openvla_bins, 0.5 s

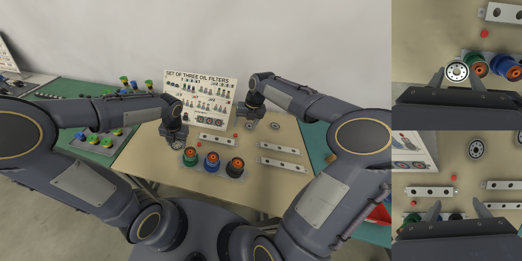R 235 -27 636, 0 64 76, 99 13 -11, 77. L -88 63 596, -1 64 77, 97 20 -16, 59. Base. Camera 621, 0 -64 -77

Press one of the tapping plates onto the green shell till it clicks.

128 128 128 128 128 128 179 169 137 119 128 128 128 110 128 128 128
